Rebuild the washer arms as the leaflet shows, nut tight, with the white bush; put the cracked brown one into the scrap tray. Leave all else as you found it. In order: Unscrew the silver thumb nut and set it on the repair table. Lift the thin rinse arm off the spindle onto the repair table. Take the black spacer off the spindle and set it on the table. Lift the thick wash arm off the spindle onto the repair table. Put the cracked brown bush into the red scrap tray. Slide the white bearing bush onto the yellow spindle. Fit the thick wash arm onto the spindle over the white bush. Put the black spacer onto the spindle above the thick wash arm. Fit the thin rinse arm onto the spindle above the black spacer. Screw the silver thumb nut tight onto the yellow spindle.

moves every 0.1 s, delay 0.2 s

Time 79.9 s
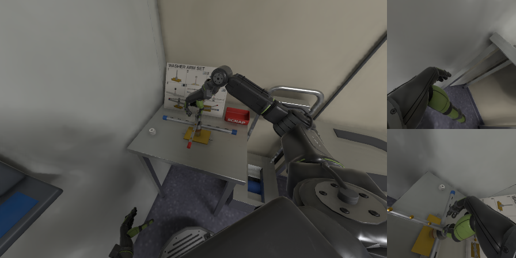C545 R500598375500600499408501539032t523522625i523569626m506569625r490540566l479539560e580572325 L439680285548540578588477458096t515512623i521394624m504394625r487393622l472396602e448621171 E476545

R525500497t495507499e523495490
R513499478t499502500
R496498466t499500500
R486498462
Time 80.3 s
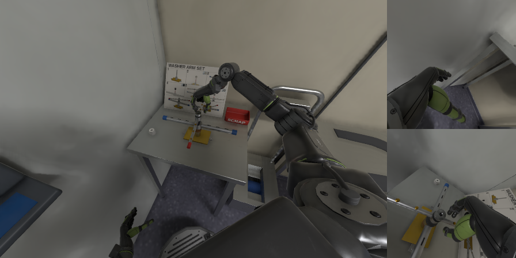C545 R510598382500600499408500539031t516524624i523570626m506570625r490540566l479539560e583570324 L439680285548540578588477458096t515512623i521394624m504394625r487393622l472396602e448621170 E476545

R482500460i501490499
R477500477i501491499m501493499
R474498502i500498500m501493499
R485499522m500498500
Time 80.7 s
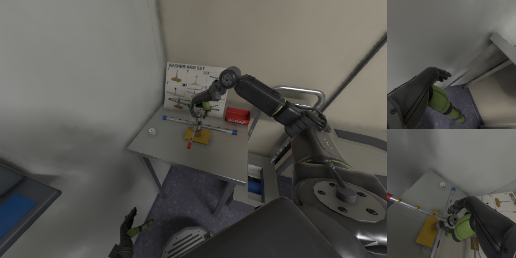C545 R506597368500600500408500539034t515524624i523571626m506575626r490540566l479539560e588571320 L439680284548540578588477458096t515512623i521394624m504394625r487393622l472396602e448621170 E476545

R502500532
R513499536i500501500m500501500
R518498535
R525499521t490509499
